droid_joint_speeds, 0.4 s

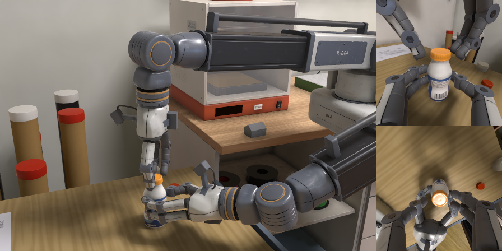R joints -15 95 251 0 -95 135, 697 -2 111, 0 -1 -100, -51 -86 0, 44, tips 0 -31 145, 12 30 146, -12 30 146. L joints 1 69 95 93 -47 -18, 693 1 58, 66 -72 -21, -73 -68 0, 36, tips 0 27 145, 12 -27 147, -12 -25 146. Torso joints 665. Camera 879 678 475, -33 -88 -35, -94 35 1

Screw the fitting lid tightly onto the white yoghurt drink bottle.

[0.00, 0.01, 0.001, 0.00, -0.01, 0.00, 0.60, 0.000, 0.000, 0.003, 0.000, -0.001, 0.003, 0.000, 0.000, 0.000, 0.00, 0.00, 0.000, 0.00, 0.00, 0.00, 0.83, 0.000, 0.000, 0.000, 0.000, 0.000, 0.000, 0.000, 0.000, 0.000, 0.000]
